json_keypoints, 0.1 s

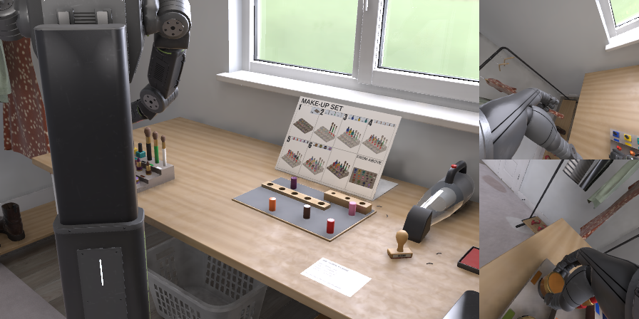R 515 70 809, 0 0 -100, 74 67 0, 32, tips 13 15 104, 20 60 106, 6 59 105, -8 36 47, -18 35 43. L 547 32 1351, 0 0 -100, -100 0 0, 81, tips 13 10 103, 18 -89 104, 3 -90 105, -11 -90 102, -24 -88 86. Base. Camera -1330 -223 1511, 92 -12 -36, -13 -99 0
{"right": {"points": [515.3, 70.2, 929.0, 495.8, 52.7, 809.1, 534.1, 87.6, 808.9], "thumb": [13.2, 15.2, 104.5], "index": [19.9, 59.7, 105.8], "middle": [5.8, 59.5, 105.4], "ring": [-8.0, 35.5, 47.4], "little": [-18.2, 34.8, 43.0]}, "left": {"points": [547.0, 32.0, 1471.2, 496.4, 32.2, 1351.3, 597.0, 32.1, 1351.1], "thumb": [12.7, 10.3, 103.3], "index": [17.7, -89.0, 104.3], "middle": [3.3, -89.5, 105.3], "ring": [-10.5, -90.1, 102.1], "little": [-23.7, -87.9, 85.7]}, "base": [0.0, 0.0, 0.000]}

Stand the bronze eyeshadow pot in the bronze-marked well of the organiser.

{"right": {"points": [515.6, 69.9, 927.9, 501.5, 57.3, 808.0, 528.9, 82.3, 807.9], "thumb": [14.2, 26.1, 102.6], "index": [19.1, 53.9, 104.7], "middle": [5.6, 53.8, 103.6], "ring": [-8.0, 35.0, 48.0], "little": [-17.6, 34.0, 43.6]}, "left": {"points": [547.0, 31.4, 1471.2, 496.4, 31.7, 1351.3, 597.0, 31.6, 1351.0]}}
